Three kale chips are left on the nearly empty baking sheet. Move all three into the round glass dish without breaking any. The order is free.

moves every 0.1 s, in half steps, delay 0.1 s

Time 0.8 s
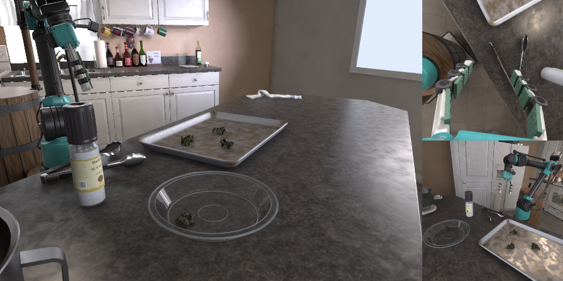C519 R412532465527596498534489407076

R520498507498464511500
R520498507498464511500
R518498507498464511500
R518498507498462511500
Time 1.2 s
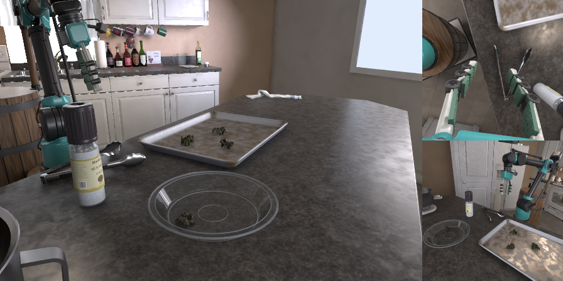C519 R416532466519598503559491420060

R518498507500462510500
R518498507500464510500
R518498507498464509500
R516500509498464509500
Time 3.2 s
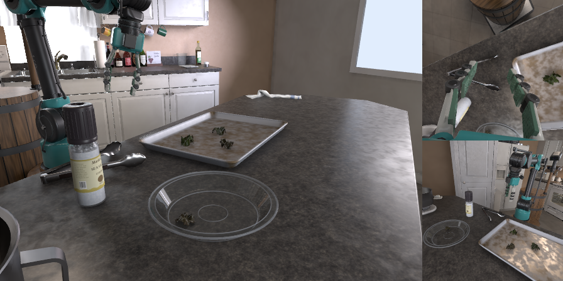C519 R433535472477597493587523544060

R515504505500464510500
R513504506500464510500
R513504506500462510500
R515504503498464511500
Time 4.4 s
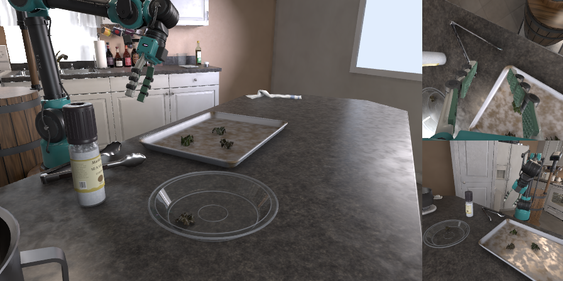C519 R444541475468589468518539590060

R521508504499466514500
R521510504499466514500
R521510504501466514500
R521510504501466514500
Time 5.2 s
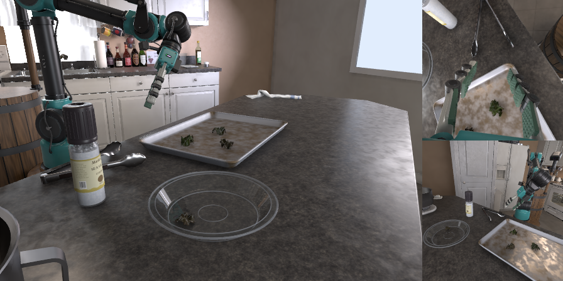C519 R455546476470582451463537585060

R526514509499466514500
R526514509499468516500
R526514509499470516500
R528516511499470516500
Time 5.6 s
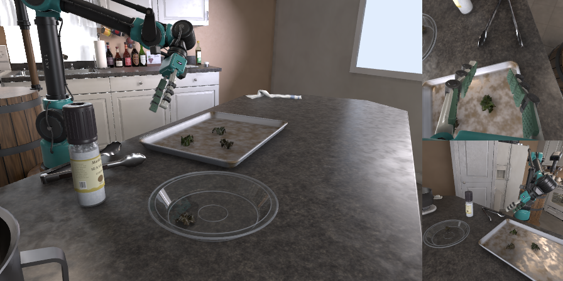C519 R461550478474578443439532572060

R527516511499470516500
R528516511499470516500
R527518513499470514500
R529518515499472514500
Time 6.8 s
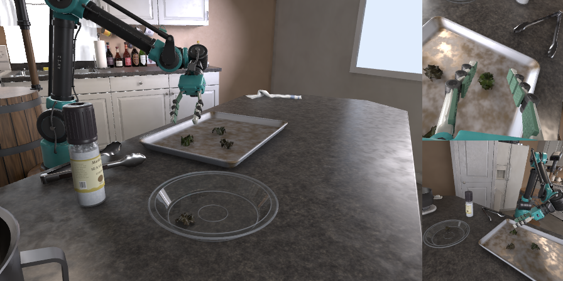C519 R479563487487568428402503521060

R509506506499492506500
R503502504
hold
hold
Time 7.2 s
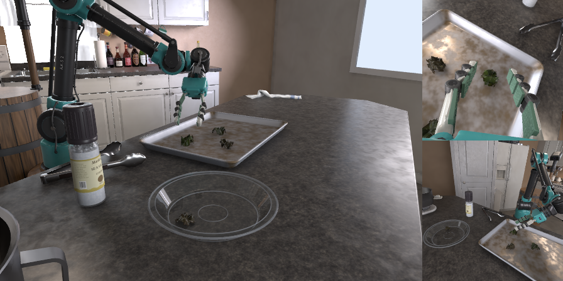C519 R481564488488567427401500516060

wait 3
R498496498
hold
R498496500
hold
hold
R497520494500498500500
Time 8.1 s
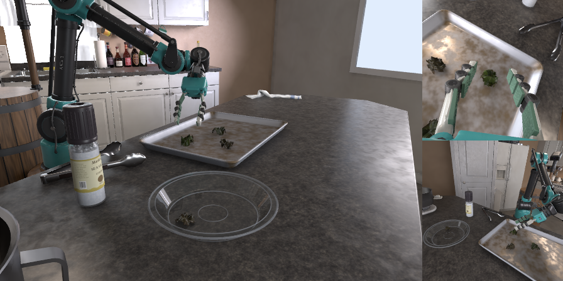C519 R481564488488567427401500516060

R498542488500498502500
R498550490
R499546496502498502500
R498536498
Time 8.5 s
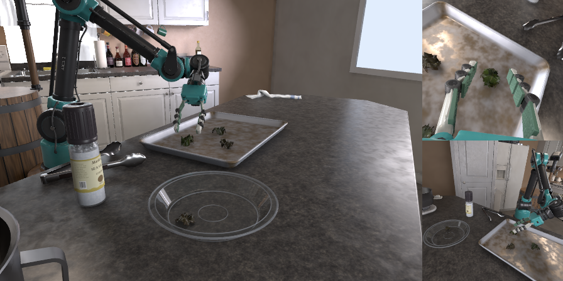C519 R481571486488567427401499516060

R498526498500500500484
R498510502500500500500
hold
hold
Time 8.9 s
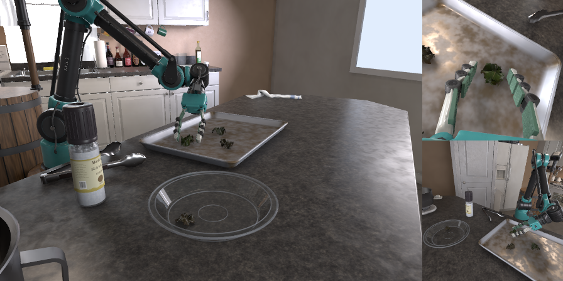C519 R481578486488567427401498515060

hold
hold
hold
hold
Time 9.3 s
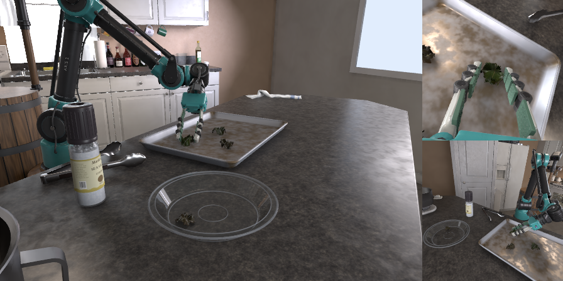C519 R481577486488567427401498515044

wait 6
R498492500
R498486500
R498480500
R500478500
R500484500
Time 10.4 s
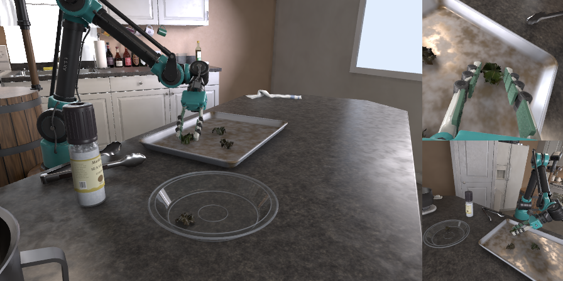C519 R480575486488567427401498515044

hold
R498496500
hold
hold
R503478485
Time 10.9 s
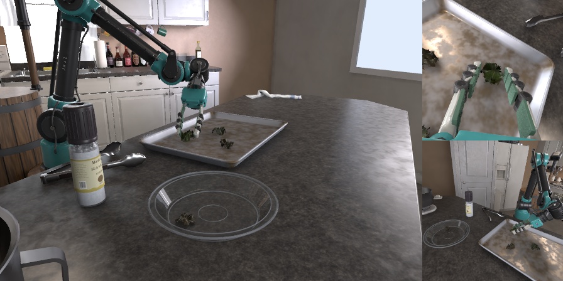C519 R481573486488567427401498515044

R508458464
R513452437
R519458415500498500500
R523468404
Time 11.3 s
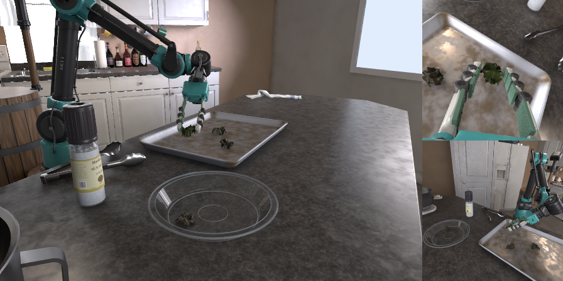C519 R483566476488568427401498515044

R524476400
R525482396498496498500
R525486396
R523490396
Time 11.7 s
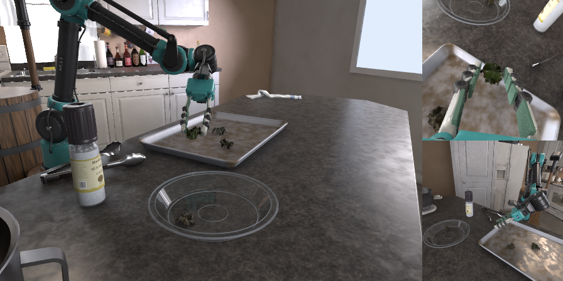C519 R488561455489568427401498513044

R526492398498496500500
R526494398
R525496396
R525498396498496498500
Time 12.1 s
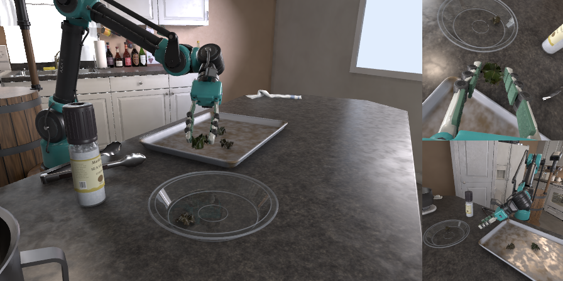C519 R494560432490568427401497512044

R525500396
R526502398
R526504398500496500500
R526504398
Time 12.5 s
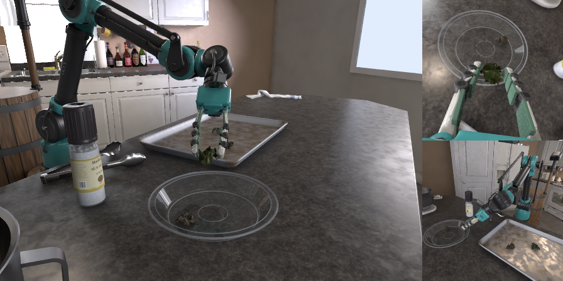C519 R499561410491568427401498510044

R524506398
R524510400498498498500
R525512404
R520512421
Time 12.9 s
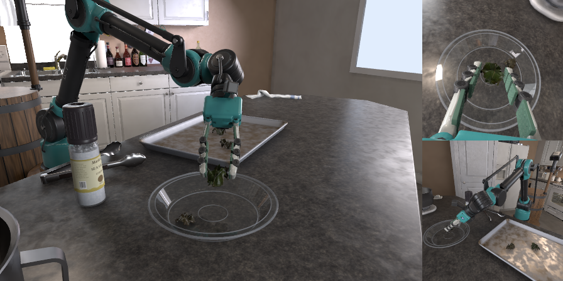C519 R505563388492568427400498508044

R514510443498498500500
R507504470
hold
hold
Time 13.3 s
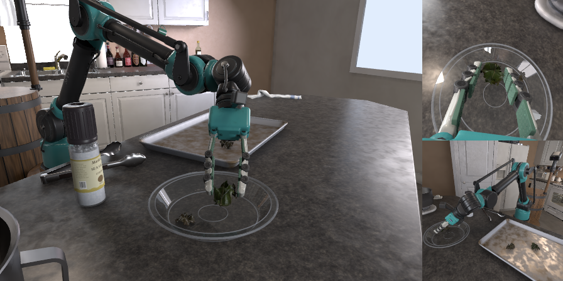C519 R507565377493568427400498508044

hold
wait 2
R501496504
R501496506
hold
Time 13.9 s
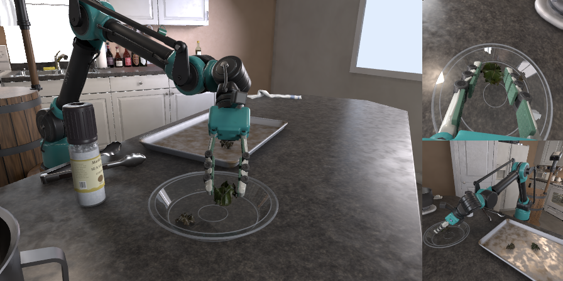C519 R507565377493568427400498507044

hold
hold
R498512500
R496526499
R496532499
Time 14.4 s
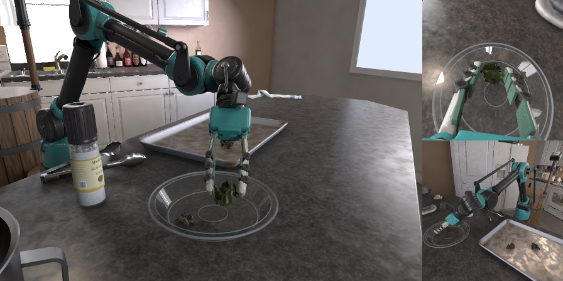C519 R507566377493568427400498507044

R496530501
R498524502
R498518502
R498512502
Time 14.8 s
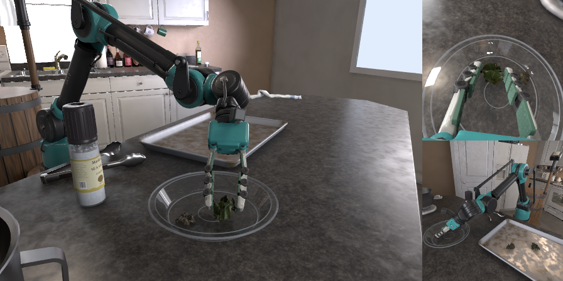C519 R507573377493567426400498507044

R498508500500500500509
hold
R500498502
hold
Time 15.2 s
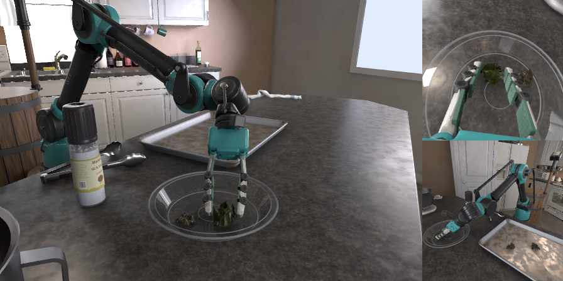C519 R507576377493567426400498507044

hold
hold
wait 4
R496496501
hold
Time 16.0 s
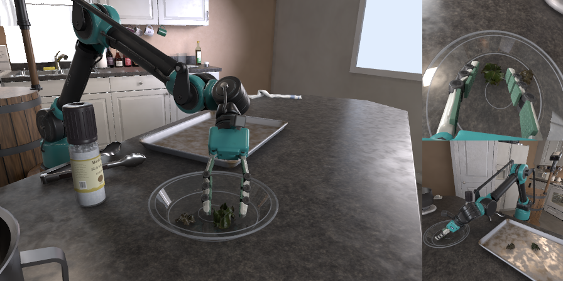C519 R507576377493567427400498507054

hold
hold
R498474502
R498450509500500500509
R498438535500498500500
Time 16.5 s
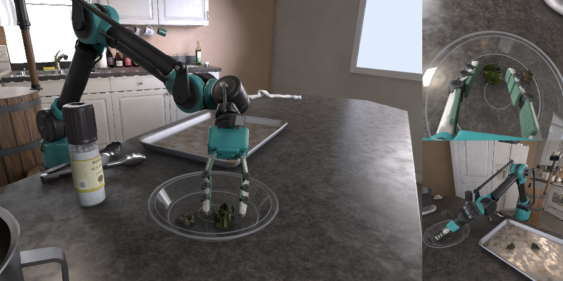C519 R507575376493567426400498507053

R498440564500496498500
R496452588498492498500
R494468601498490500500
R497480606500488500500
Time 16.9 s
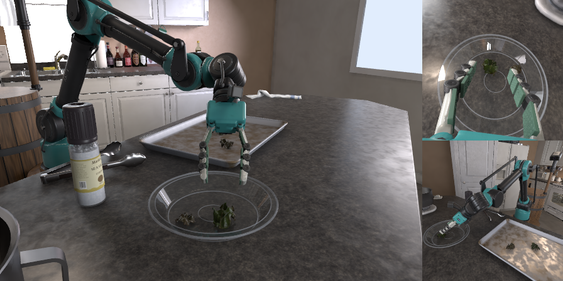C519 R507563388496567426400498504062

R497488606500486500500
R497492606500484500500
R495494607500484498500
R495494607502484498500
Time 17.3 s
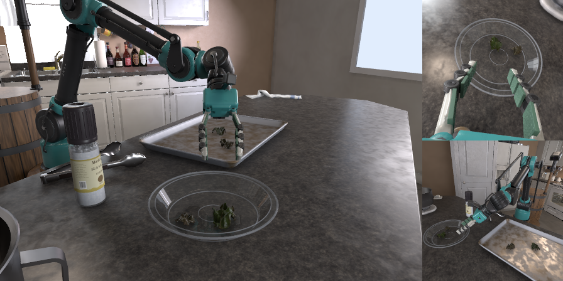C519 R506561411503567426400498494062

R495496607502482500500
R497498606500480500500
R497500606500480500500
R497502606500482500500
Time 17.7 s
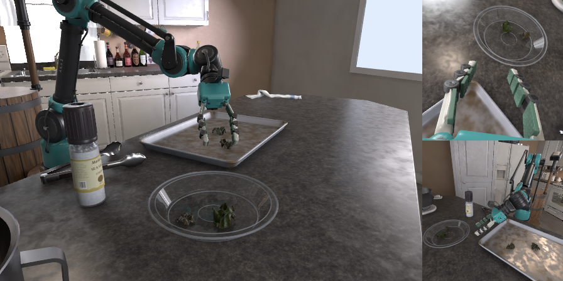C519 R506560434514566426402499480062

R497502606502482498500
R497502606502480498500
R497502606500480500500
R497504606500482500500
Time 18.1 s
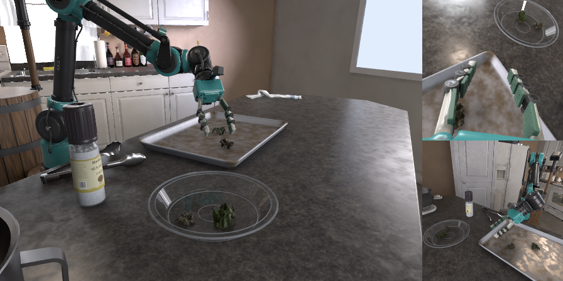C519 R505561457525566429406500467062

R497506606502482500500
R497506606502482500500
R497504606502484500500
R497506606500484500500
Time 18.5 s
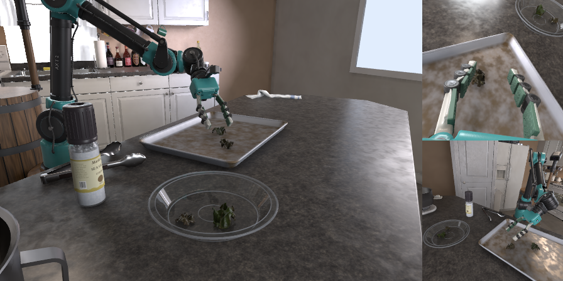C519 R505563480534566433411500454062

R497506604500486500500
R497506604502488500500
R498506598502488500500
R499506582502490500500
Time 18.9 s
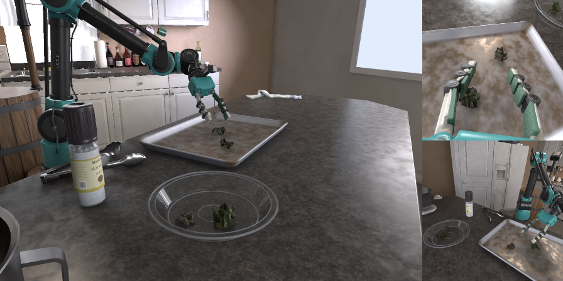C519 R504564503541565436416500445062

R499504559
R500500533500498500500
hold
hold
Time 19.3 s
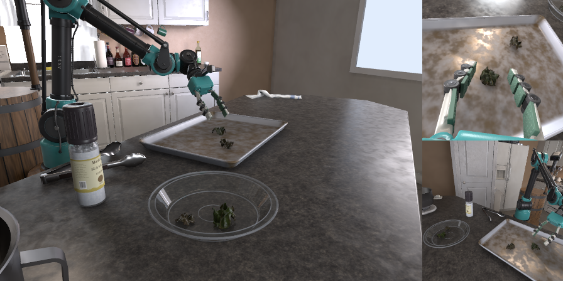C519 R504565516544565438419500442062

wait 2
R498498500
R498498498
R498500498
hold
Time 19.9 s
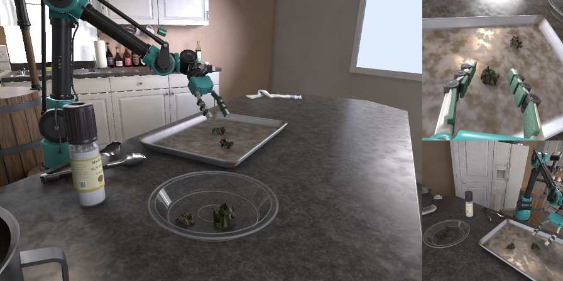C519 R504566516544565438419500441062

hold
hold
R504516491
R509536484500498500500
R508544486
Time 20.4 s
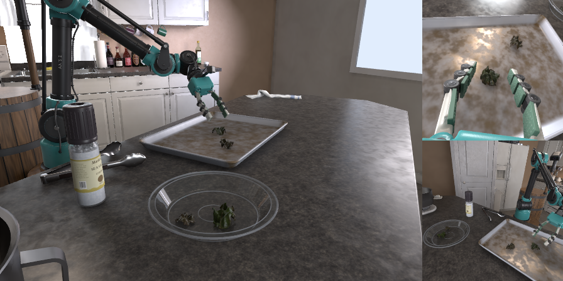C519 R505567515544565438419500441062

R503540493
R502532498
R500522498500500502484
R496510501
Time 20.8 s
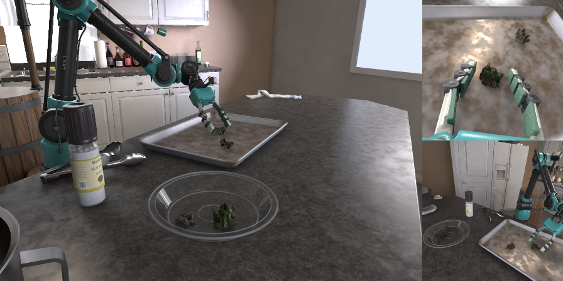C519 R506576513545565439420500441062

hold
R498496502
hold
hold
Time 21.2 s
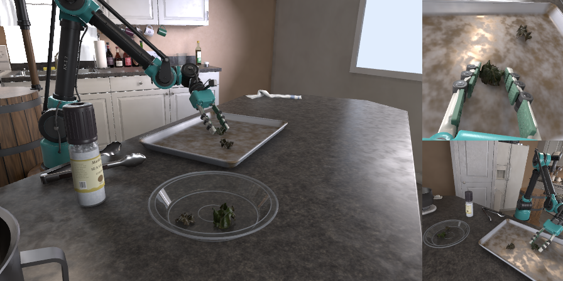C519 R506578514544565439420499441047

hold
hold
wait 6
R498496498500500500504
hold
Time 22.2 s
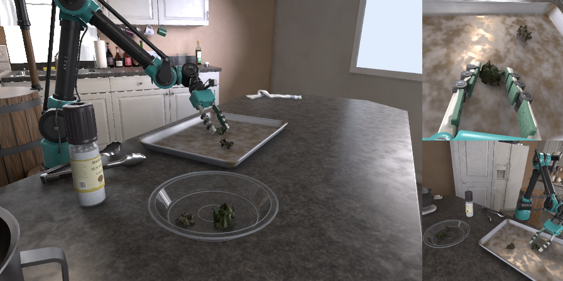C519 R506578514544565439420499441046

R500498500500498500500
R500500500500496500500
R500498498500496500496
R498496498
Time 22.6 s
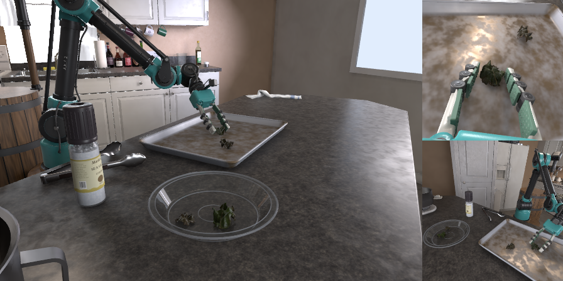C519 R506578514545565439420499439051

R496496501
hold
hold
hold
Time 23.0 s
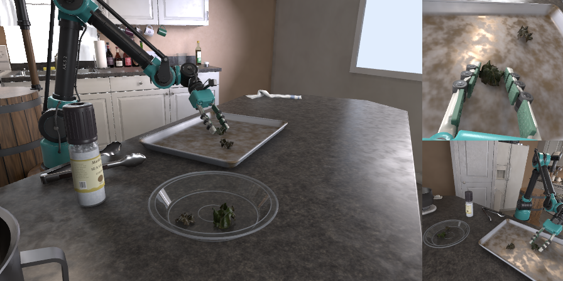C519 R506578514546565440421499439047

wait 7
R500496500500500500504
hold
R498498500
hold
hold
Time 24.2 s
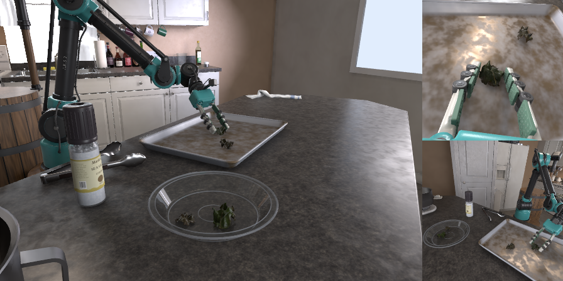C519 R506578514546566440421499439049

hold
hold
R498498500500496500500
R498498500500496500496
R496498501
